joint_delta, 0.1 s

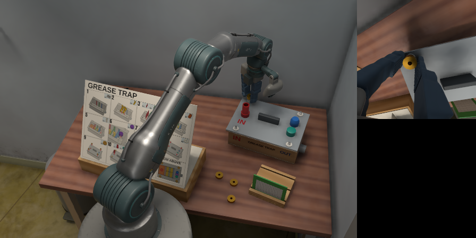R joints 50 51 68 0 60 -163, 470 -533 146, 0 0 -100, -93 -38 0, 27. Torso joints 248. Base. Camera -573 -78 1197, 69 -10 -72, -20 -98 -6

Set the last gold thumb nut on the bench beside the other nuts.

R500468517498511580496 B500500500
